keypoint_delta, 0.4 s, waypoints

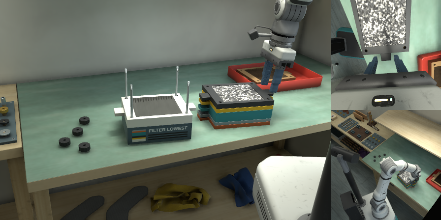R 321 403 997, -10 99 -2, -21 0 98, 48. Camera 1302, 1 45 90, 100 -3 0

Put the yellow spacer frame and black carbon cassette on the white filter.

R501532501500501499500501499
